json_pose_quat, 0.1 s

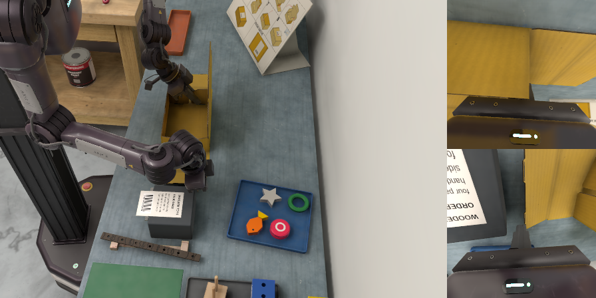R 426 -266 44, 20 15 -97, 5 99 16, 0. L 423 99 22, 59 -6 -80, 10 99 0, 3. Base. Camera 406 -955 1020, 7 64 -77, 100 -8 2
{"right": {"position": [0.426, -0.266, 0.044], "rotation": [0.100, 0.034, 0.991, 0.078], "gripper": 0.000}, "left": {"position": [0.423, 0.099, 0.022], "rotation": [0.314, 0.048, 0.948, -0.016], "gripper": 0.003}, "base": [0.000, 0.000, 0.000]}

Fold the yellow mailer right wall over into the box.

{"right": {"position": [0.426, -0.241, 0.052], "rotation": [0.156, 0.035, 0.978, 0.133]}, "left": {"position": [0.422, 0.099, 0.015], "rotation": [0.324, 0.050, 0.945, -0.017], "gripper": 0.000}}
